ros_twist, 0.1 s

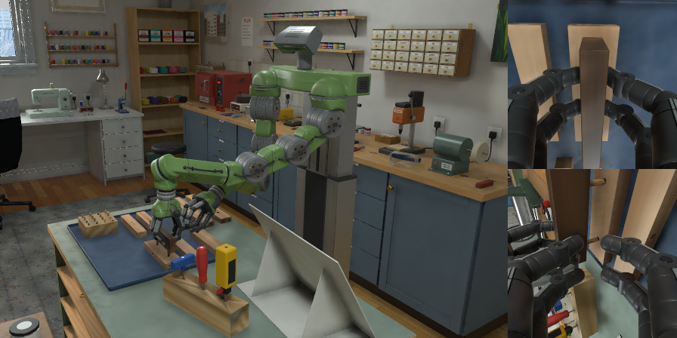R 595 68 99, 84 23 -49, -48 -9 -87, 15, tips 19 -16 146, 18 16 146, -18 16 146, -18 -16 146. L 693 116 83, 2 -1 -100, 100 -1 2, 12, tips 19 14 145, 18 -15 144, -18 -14 145, -18 14 145. Base. Camera 1244 1458 747, -53 -80 -28, -83 55 2

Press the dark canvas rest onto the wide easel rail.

right_twist: {linear: {x: 0.000, y: 0.000, z: 0.000}, angular: {x: 0.00, y: 0.00, z: 0.00}}
right_gripper: {position: 0.015}
right_thumb: {thumb_x: 0.000, thumb_y: 0.000, thumb_z: 0.000}
right_index: {index_x: 0.000, index_y: 0.000, index_z: 0.000}
right_middle: {middle_x: 0.000, middle_y: 0.000, middle_z: 0.000}
right_ring: {ring_x: 0.000, ring_y: 0.000, ring_z: 0.000}
left_twist: {linear: {x: -0.002, y: 0.001, z: -0.024}, angular: {x: 0.00, y: 0.00, z: 0.00}}
left_gripper: {position: 0.000}
left_thumb: {thumb_x: 0.000, thumb_y: 0.000, thumb_z: 0.000}
left_index: {index_x: 0.000, index_y: 0.000, index_z: 0.000}
left_middle: {middle_x: 0.000, middle_y: 0.000, middle_z: 0.000}
left_ring: {ring_x: 0.000, ring_y: 0.000, ring_z: 0.000}
cmd_vel: {linear: {x: 0.000, y: 0.000}, angular: {z: 0.00}}
